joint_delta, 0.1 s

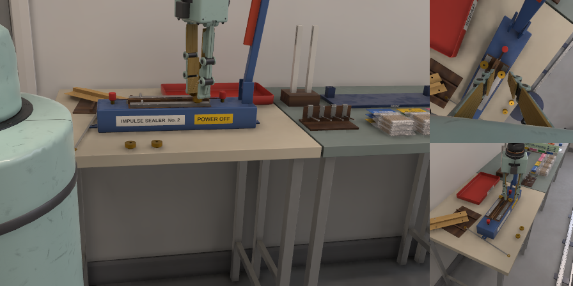R joints 34 43 112 1 25 33, 621 -399 112, 0 0 -100, -92 -39 0, 42. Torso joints 164. Base. Camera -530 -194 408, 91 -20 -36, -20 -98 4

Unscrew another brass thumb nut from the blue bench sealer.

R500510502500488500470 B500500500
